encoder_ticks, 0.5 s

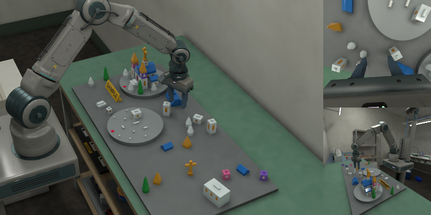R joints -18 42 -26 93 23 50 -40, 621 17 930, -1 0 -100, -39 92 0, 52. Torso joints 542. Base. Camera -89 -1307 2052, 35 71 -61, 90 -44 0
1839,2525,1752,3109,2315,2620,1590,52,542,0,0,2048

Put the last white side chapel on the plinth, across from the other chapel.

1931,2648,1785,2905,2309,2683,1455,52,542,0,0,2048
